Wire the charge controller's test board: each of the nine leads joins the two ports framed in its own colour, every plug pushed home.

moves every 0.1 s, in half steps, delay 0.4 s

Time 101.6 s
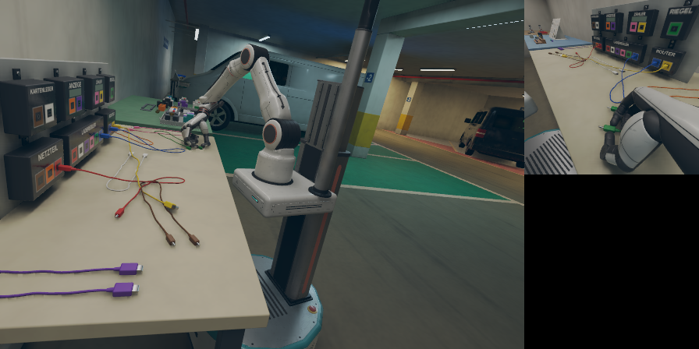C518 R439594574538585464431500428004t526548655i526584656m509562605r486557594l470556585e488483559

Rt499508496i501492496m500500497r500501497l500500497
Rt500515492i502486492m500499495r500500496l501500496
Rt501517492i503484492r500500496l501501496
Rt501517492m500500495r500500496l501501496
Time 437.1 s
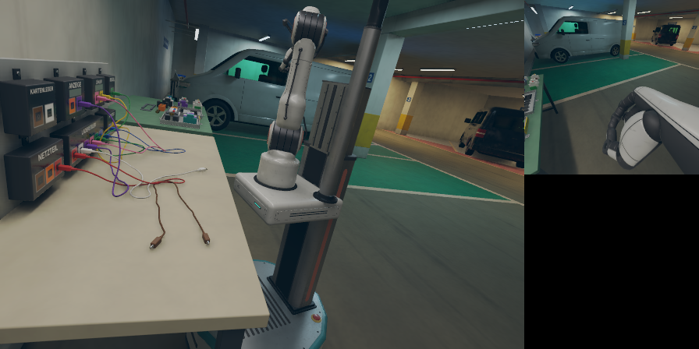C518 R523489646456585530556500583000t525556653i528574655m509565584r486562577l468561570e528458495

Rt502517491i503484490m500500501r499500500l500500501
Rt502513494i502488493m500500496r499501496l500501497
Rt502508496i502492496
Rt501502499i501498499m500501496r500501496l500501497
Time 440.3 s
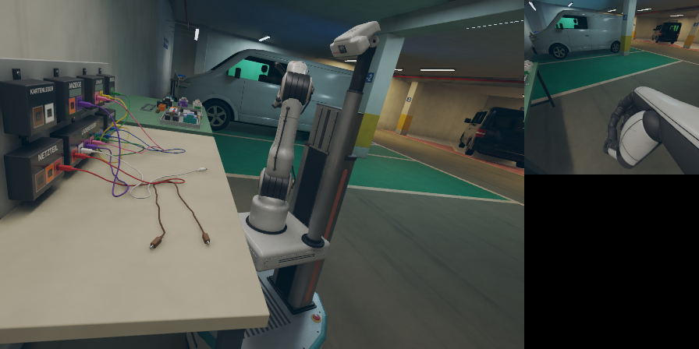C518 R524539646456585530556500583000t525559652i530574655m509561601r486557590l470556581e528506495

R499540499t500495501i499504501m500500496r499501496l500501497e500540500
R500540497i499503501m500501497r499501497l500501497e500540500
R499538499t500503498i500496498m500501500r499501500l500499500e500540500
R497538497t502512494i502487493l500499501e500540500
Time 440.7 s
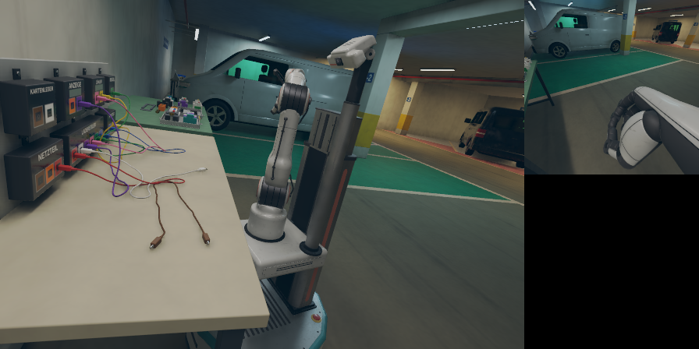C518 R523546646456585530556500583000t524558652i528575655m509562596r486558586l470558577e528513495

R497542497t502517492i503483490m500501500r500502499l501500500e500542500
R499540499t499496503i498505503m500499512r500498510l501498509e500542500
R499540499t500497503i499504503e500542500
R500538497t500497503i500504503e500540500
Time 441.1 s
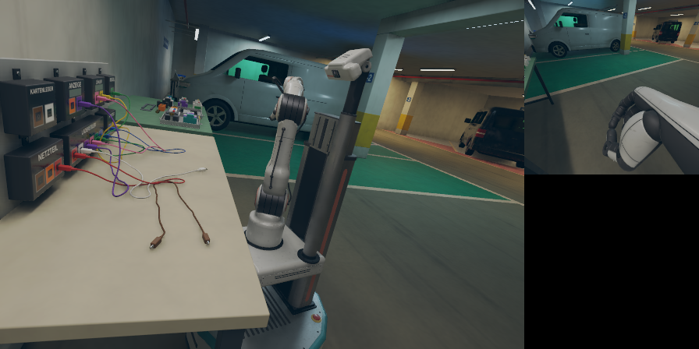C518 R523555646456585530556500583000t524556652i528575655m509563593r486558583l469558575e528522495

R500538497t500500501r500500503e500540500
R499536499t500502501e500540500
R499538499t501505497i500497497m500500498r500501499l500500499e500540500
R499538499t502511494i502491493m500500495r500500496l501500496e500540500
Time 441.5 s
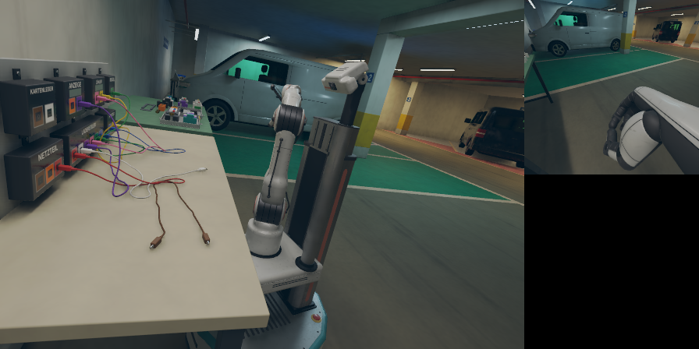C518 R523566645456585530556500583000t524556654i527577657m509561605r486557593l470556584e528533495

R499540499t503516490i503485489r500500496e500540500
R499538499t502512494i502490493m500500495r500500496l502501496e500540500
R499538499t501506497i501495497m500500496r500500496l501501496e500540500
R499536499t501500500i501499500m500500496r500500496e500540500
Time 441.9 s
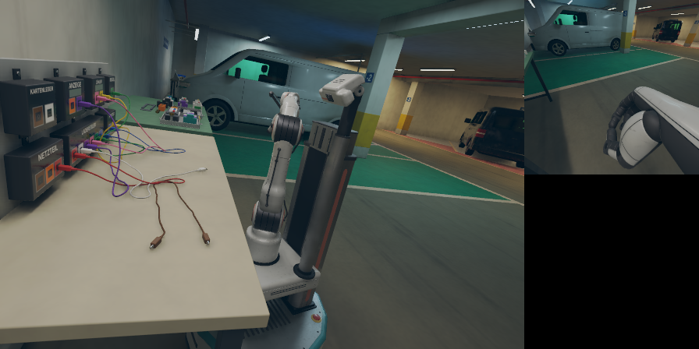C518 R523575645456585530556500583000t525559652i527576655m509562603r486557592l470556583e528542495

R499536499t500495502i499504502m500500496r500501496l500500497e500540500
R499530499t499494502i499505502m500500496r500501496l500501497e500540503
R500522497m500501496e500534503
R500514497t501504498i501495498m500501499r499502499l500501500e500522500
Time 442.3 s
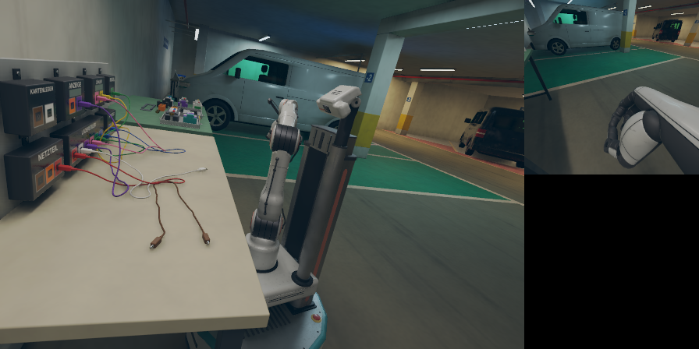C518 R523582645456585530556500583000t525560651i528576654m509562598r486557587l470557579e528549495

R499510499t502513494i502486493e500510500
Rt503518491i503482490m500500499r499502499l500501499
Rt502514493i502487492m500501498r500501497l500501498
Rt501508496i502492495m500501496r500501496l500501497
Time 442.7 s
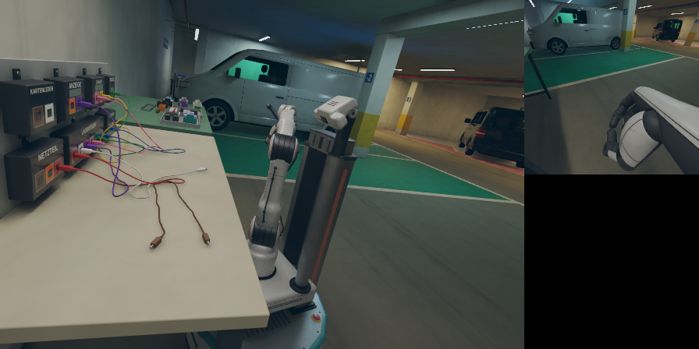C518 R523588645456585530556500583000t524555653i527580656m509563593r486558583l470558575e528558495

Rt501503498i502497498m500501496r500501496l500501497
Rt500498500i500501500m500501496r500501496l500501497
R500508500t500495501i500503501
R500538506493502502500t500492502i499507502m500499503r500499502l501499502
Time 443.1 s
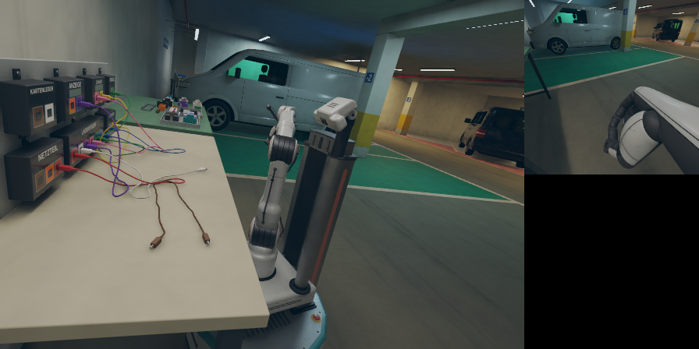C518 R523589645456585530556500583000t525560651i527575654m509564591r486560581l469559574e528559495

R503572511483504503500t500487502i499514502m500500509r500497509l501498505
R503602517478508506500t499485502i497515502m500498515r500497515l502495510
R505614518476512508500t500490501m499501511l501497510
R505620518475518509500i498503500m499500508
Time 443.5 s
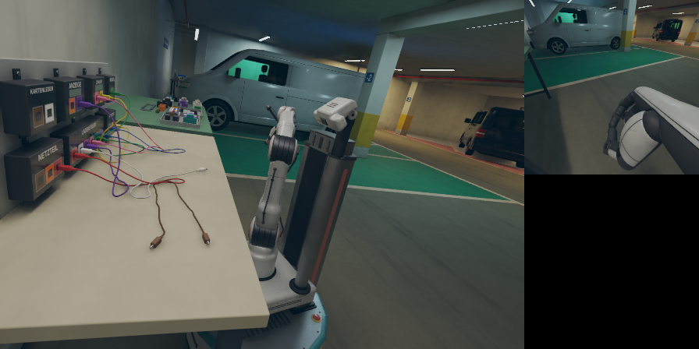C518 R523591646456585529556501583000t524557652i528577655m509565587r486560578l468560571e528559495

R506622517472524509500m500499504r500500503l500500504
R505622515471528511500t500501501m500498503
R506622514472532509500
R509620511472538507500
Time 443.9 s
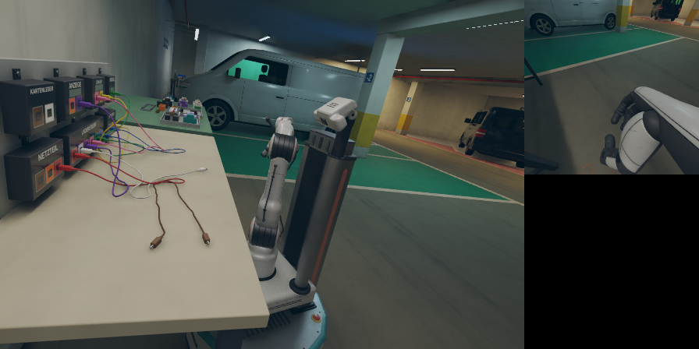C518 R524614649453586518562518577015t524542654i525593657m509563602r486557592l470555582e529559504

R507618507473542505500t500501500
R507620507476544502500
R507620504476546499500
R508618500477548495500
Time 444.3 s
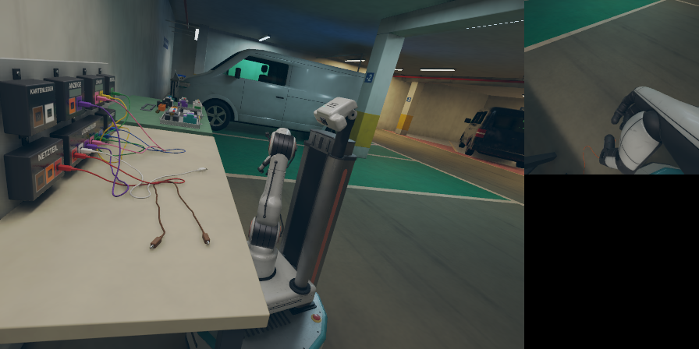C518 R526641652449585510575539554014t524542655i524593657m509562605r486557594l470555585e530561519

R508620497478550491500
R507618496483548486500
R507618493485548483500
R507620490488548481500
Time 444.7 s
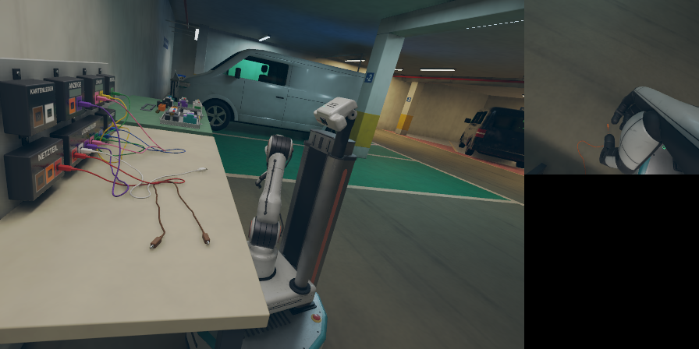C518 R528668653451586510586547517013t524543655i524593657m509562605r486557594l470555585e529566535

R505618489491546478500
R504618487494544475500
R502620486496542472500
R501622484500538470500
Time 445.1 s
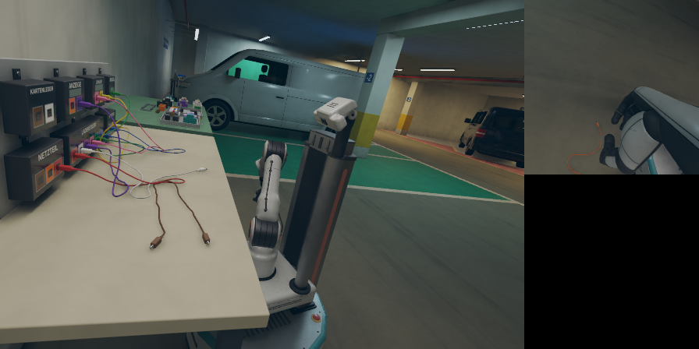C518 R530695652465592514590538478013t524543655i524593657m509562605r486557594l470555585e527575551

R499620483503532470500
R497618483503528470500
R494620483506524470500t500501500
R492620482509520473500
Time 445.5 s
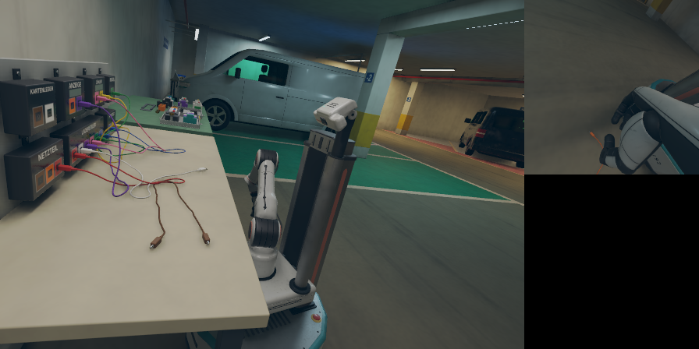C518 R533722649489598517583518447013t524543655i524593657m509562605r486557594l470555585e521590567

R491622480509516476500
R488620481511512480500
R488620481509508484500
R488618481508504488500
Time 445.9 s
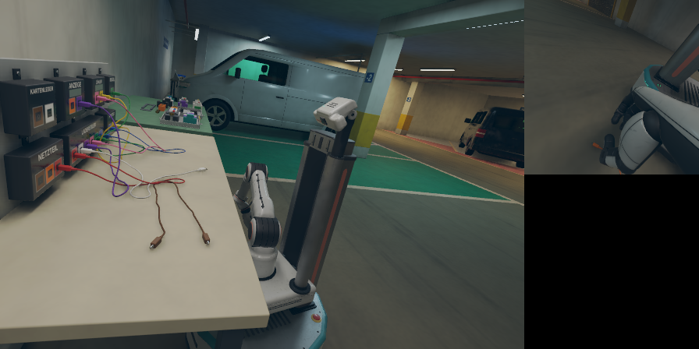C518 R534749646516597519573502431013t525543655i524593657m509562605r486557594l470555585e512612579

R490610482505502491500
R491586486504500496500
R494556492
R496528499
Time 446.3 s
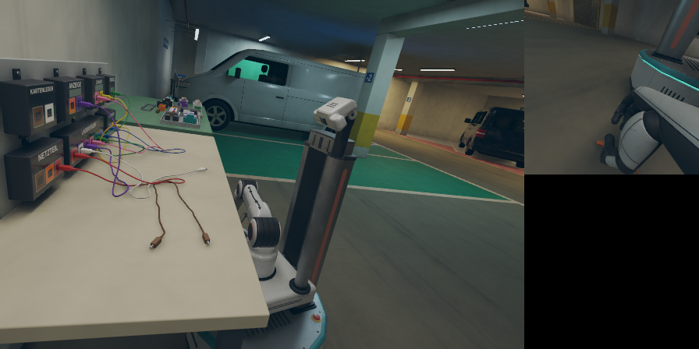C518 R532776642533592523566495425012t525544655i524593657m509562605r486557594l470555585e505639584

R497512500501498501500
hold
R500500500
R500498500
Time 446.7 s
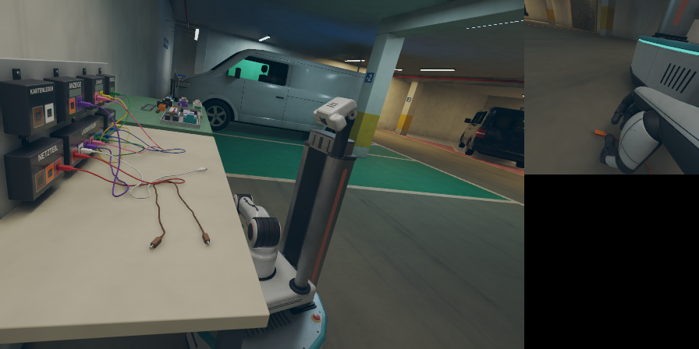C518 R531794639537590525565494424012t525544655i524593657m509562605r486557594l470555585e502660583

hold
hold
hold
hold
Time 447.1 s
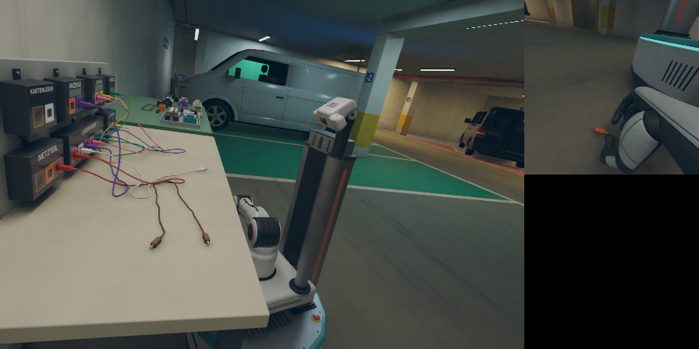C518 R531794639537590525566494425012t525544655i524593657m509562605r486557594l470555585e502661583

hold
R501498501
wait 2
R504502501
R526520505504500498500
R545540507506500497500
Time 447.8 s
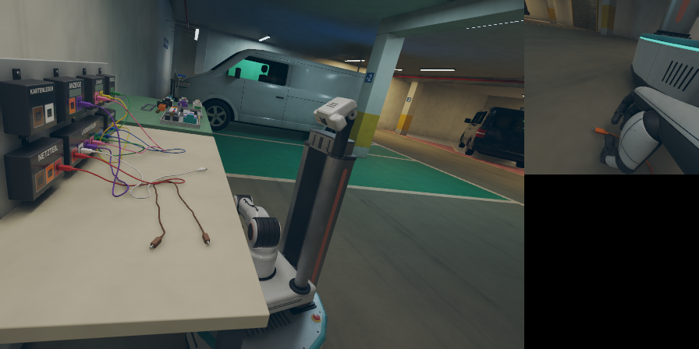C518 R531794639536590525566495425012t525544655i524593657m509562605r486557594l470555585e502660583

R541544506
R523534505503498497500
R509526503
R503524500
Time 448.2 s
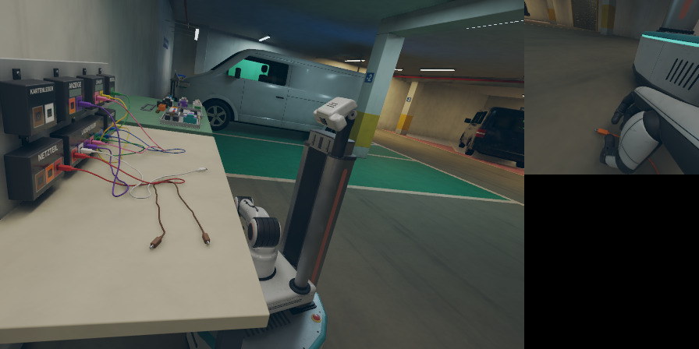C518 R536799640537589527565495424012t525544655i524593657m509562605r486557594l470555585e505665583

R500520500501500501500
R500518500
hold
Ri500499500
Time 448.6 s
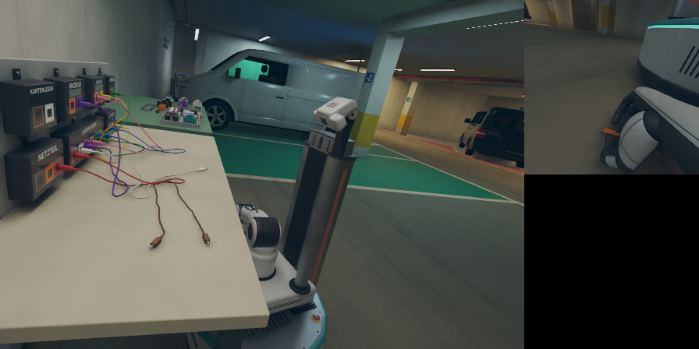C518 R539805641538588528566495425012t525544655i524593657m509562605r486557594l470555585e507673581

R503508497t499501502i500497501
hold
Ri500496500
R503510497t499502501i500495500
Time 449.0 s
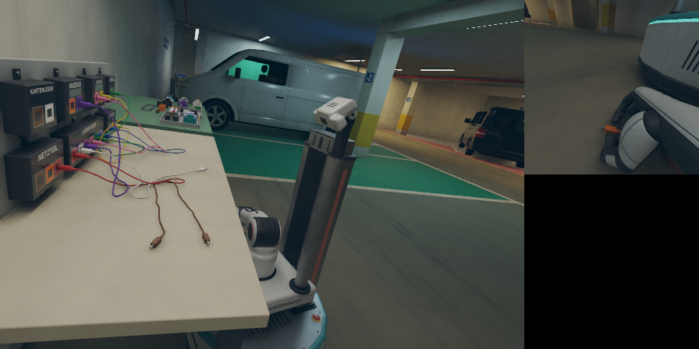C518 R539807641538588528566496425011t525545653i525593656m509562605r486557594l470555585e507676580

hold
Ri500495500
hold
Ri501495500
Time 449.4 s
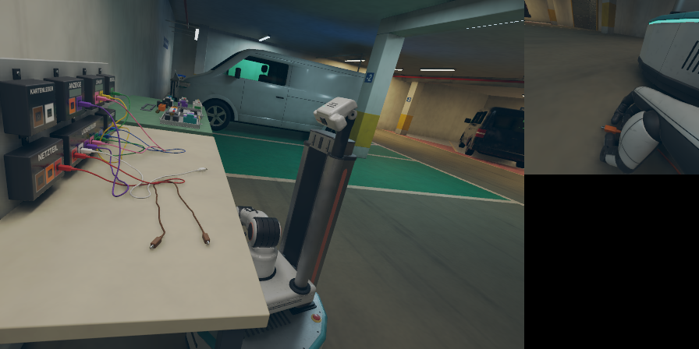C518 R539807641537588528566496425008t525546654i525591656m509561605r486557594l470555585e507675580

Rt499502501i501495500
hold
Rt499502501i500495500
Rt499502501i500495500
Ri500495500
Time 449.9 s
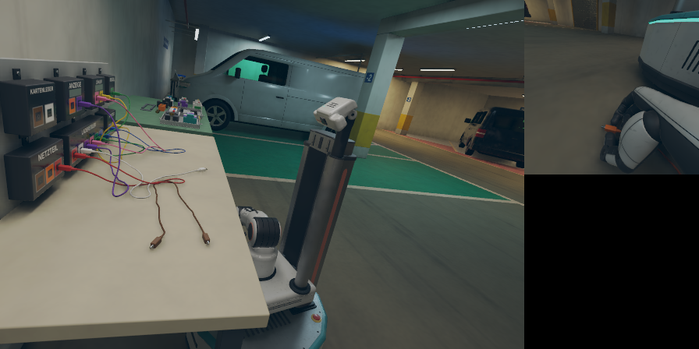C518 R539807641537588529566496425006t525547654i525587656m509561605r486557594l470555585e507676580

Rt499503501i500495500
Ri500495500
Rt499504501i501495500
Rt499500501i500499500
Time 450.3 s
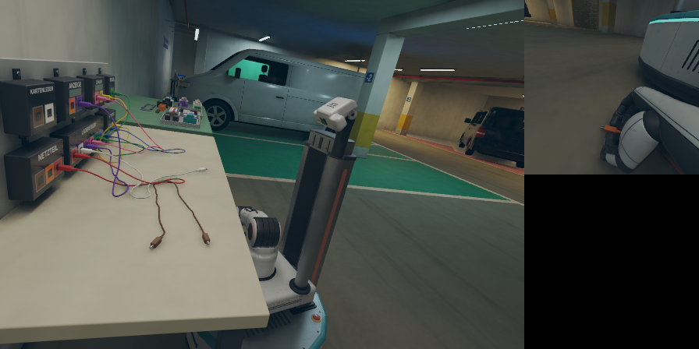C518 R539807642537588529566497425002t525548654i526582657m509561605r486557594l470555585e507676580

Rt500507498i501494496m500501498r500501497l501500498
Rt501514494i503487492m500500495r500500496l501501496
Rt501519492i503483490r500500496
Rm500500495r500500496l501501496
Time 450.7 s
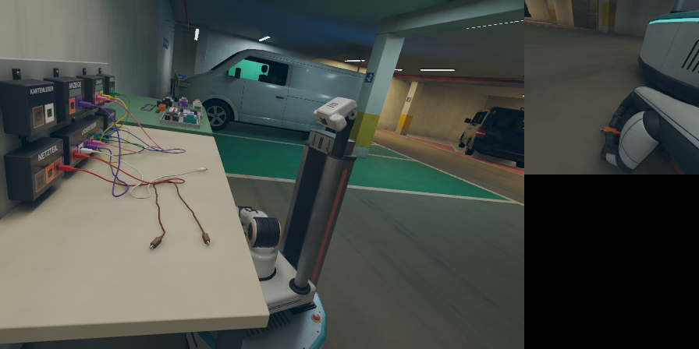C518 R539807642537588529566497425000t525548654i526579657m509561605r486557594l470555585e507675580

Rt501518493i500484491m500500496r500500496l501501496
Rm500500496r500500496
Rm500500496r500501496l500501497
Rt502518493i501484490m500500496r500501496l500501497
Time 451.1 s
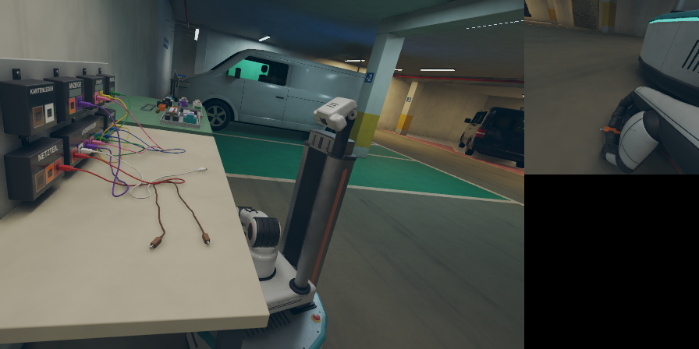C518 R539807642537588529566497425000t526550653i532576656m509561600r486557590l470556581e507676580

Rm500500496r499501496l500501497
Rm500500496r499501496l500501497
hold
R504506493m500502498r500502498l500501498
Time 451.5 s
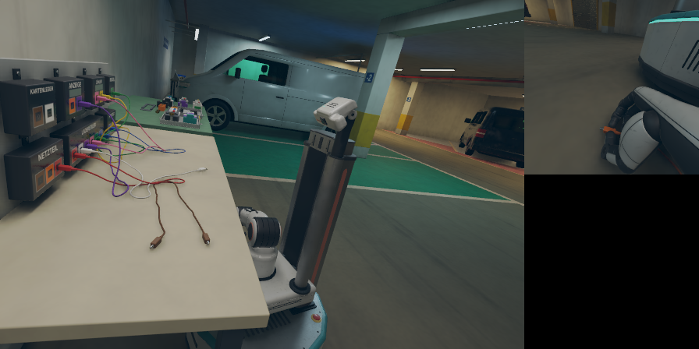C518 R539807642537588529566497425000t525550653i527577657m509562595r486557585l470557576e507676580

R503496497
R501484501
R500468503t503517493i502484490m500501499r499502499
R499456501497500503500t503513495i501487492r499502498
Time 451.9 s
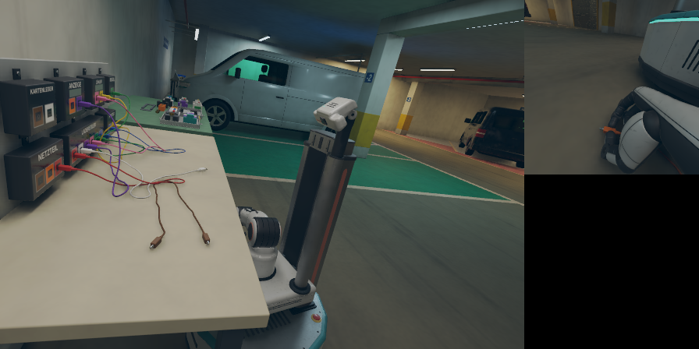C518 R539807642537588529566497425000t525550653i528577657m509562591r486558581l469559573e507676580

R499438504495494506500t503511495i502489493
R500416508493490507500t503514494i503487492r500501499
R500400511492486509500t503516493i503486491
R500396511492484506500t503517492i503484490
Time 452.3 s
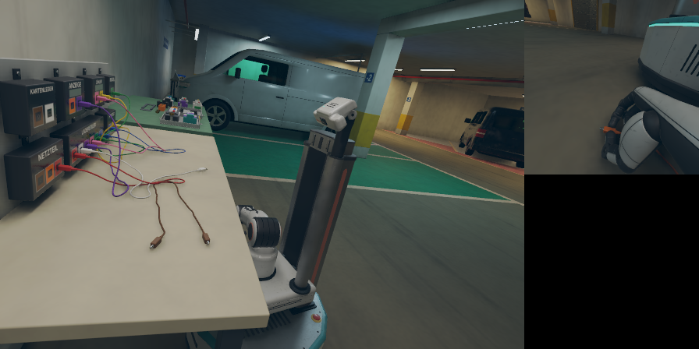C518 R539804642538588528566496425000t524550654i527578657m509564590r486560580l469559572e507672581

R500394511494484503500t503518492i502483489
R499394513499482501500i503483489
R500394514500482500500
R498394514500480500500
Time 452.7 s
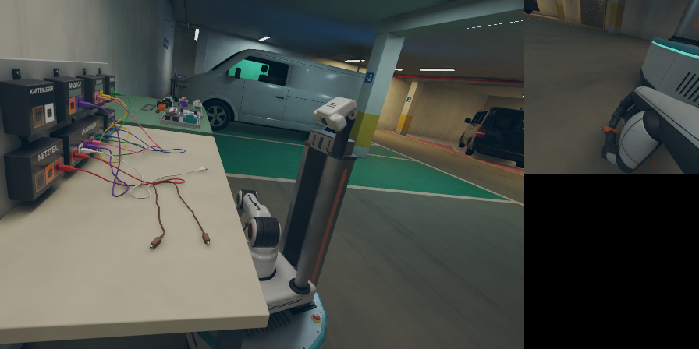C518 R539785644529592527573497432000t525550654i527578657m509564589r486561579l469559572e507643585

R498396514501478499500
R498396514501478499500
R498396517503478500500
R498396517503478500500
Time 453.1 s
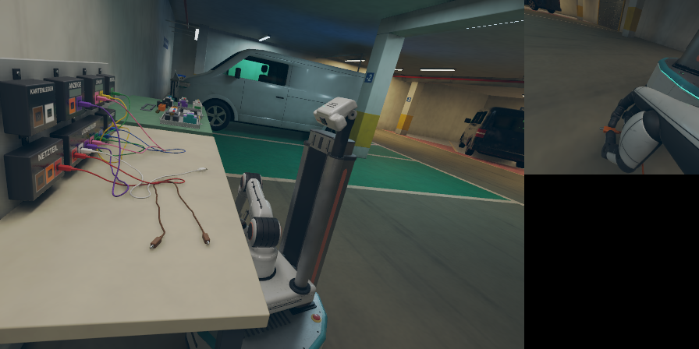C518 R538761647523593530582498443000t525551654i528578657m509564589r486561579l469559572e509620581

R496396516503480500500
R495396514504480498500
R495394514503480497500
R493394513501480499500
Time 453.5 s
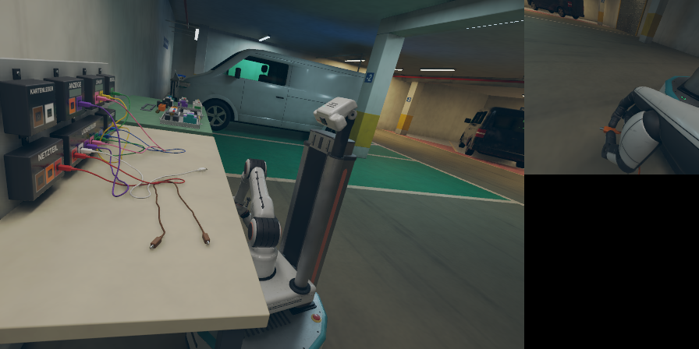C518 R538741650517592534590499457000t525551654i527578657m509564589r486561579l469559572e510604575

R492394514503480500500t505518492
R492396512504482498500
R492396512506482497500
R490396510507482498500
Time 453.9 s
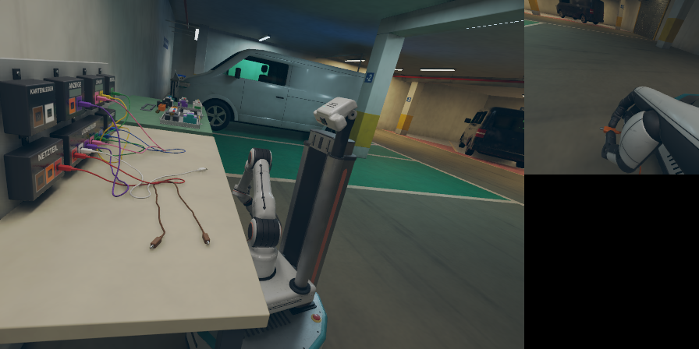C518 R536718654511592538596500472000t525551654i527578657m509564589r486561579l469559572e513588563

R489396509508484500500
R490396507508484500500t504517492i502484490
R487394507508484500500i502483489
R489396506510484498500t504518491
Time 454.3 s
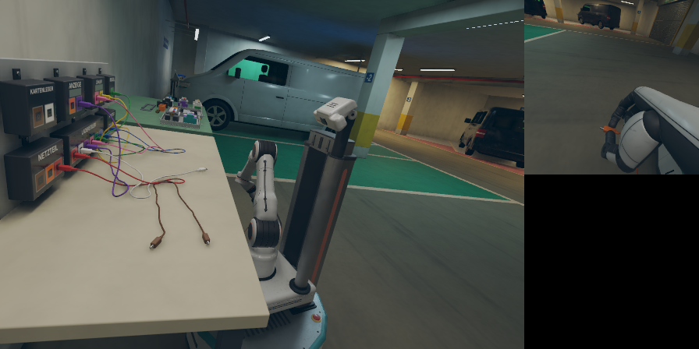C518 R534695657506591542599500487000t526551654i527578657m509564589r486561579l469559572e516576550

R487398505511484500500t503514493i501486491m500500499
R487396505510484501500t503510496i499490494m500500498r500501499l500501499
R486394506510484501500t502509496m500500499
R486396503510486501500
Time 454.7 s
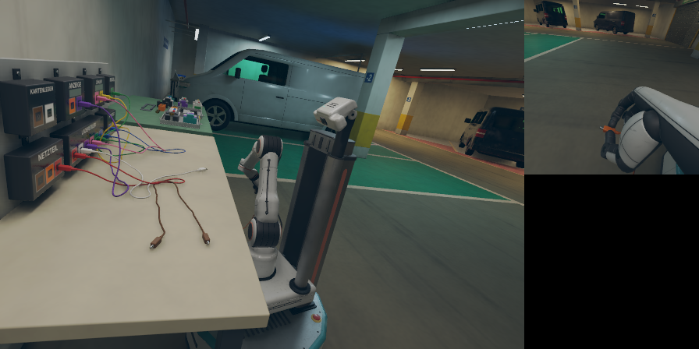C518 R532672660500588548600500500000t526551654i529578657m509564589r486561579l469559572e519568537

R484398502511488502500t502508497i500492496l500499501
R484398502511488502500i501493496m500500501r499500500
R484396502511486502500l501499501
R486396500511486502500
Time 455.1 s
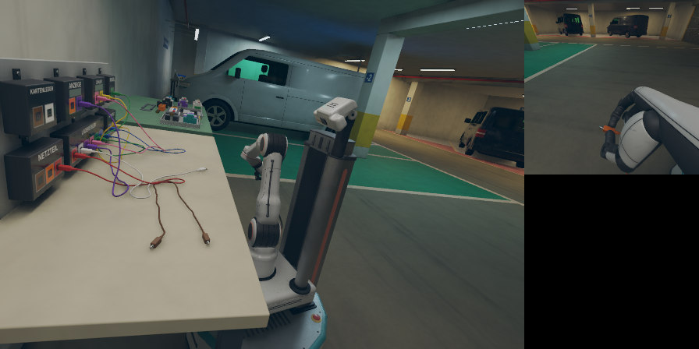C518 R528649662493584554599500513000t527550654i527578657m509564587r486562579l469560571e522562524

R486398500513488504500t502510496i501491495
R483398501513488504500t502512495i502489494
R482396499516488504500t502514494i502487493
R481398496516490504500t503516493i503486492
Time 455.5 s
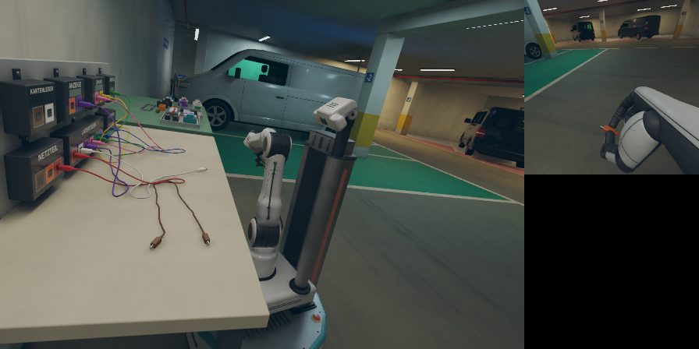C518 R524624663485579560597500524000t527550654i526578657m509564588r485562579l468559572e525559512

R481398494514490505500t503517491i503484490
R481398494514488505500t503518491i504483490
R481400494514488505500t502519491i501481488
R480400489514490508500t503519491i499480488
